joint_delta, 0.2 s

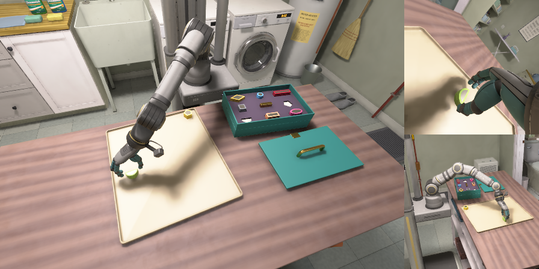R joints 11 51 -33 71 -8 41 61, 515 -364 902, 0 0 -100, 10 -100 0, 48, tips 13 9 105, 20 70 105, 5 70 105. Torso joints 525. Base. Camera 903 -253 1478, -61 21 -76, 30 95 2

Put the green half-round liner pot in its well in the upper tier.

R499514500505501484509491t500505500i500495500m500496500 B500500500
